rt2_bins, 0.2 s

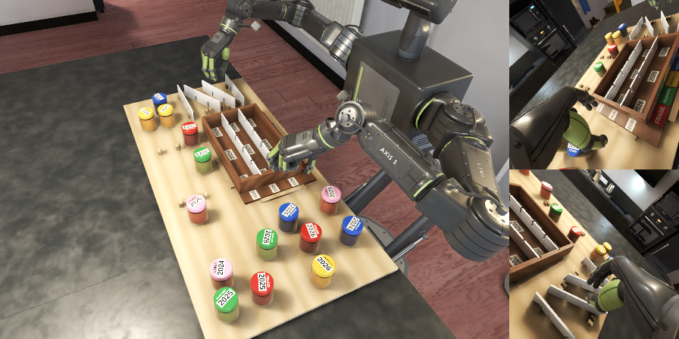R 415 -400 116, 8 6 -99, 94 33 10, 13, tips 15 33 124, 24 61 126, 6 61 126, -10 40 66, -21 39 60. L 396 95 124, 2 -11 -99, -84 53 -7, 60, tips 15 -9 124, 23 -84 126, 6 -84 126, -10 -40 66, -21 -39 59. Base. Camera 741 654 759, -29 -65 -70, -92 40 0

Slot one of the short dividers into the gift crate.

0 126 118 127 124 127 132 219 128 128 128 128 128 128 128 128 128 128 128 128 128 128 128 117 157 127 133 128 98 97 128 128 128 128 128 128 128 128 128 128 128 128 128 128 128 128 128 128
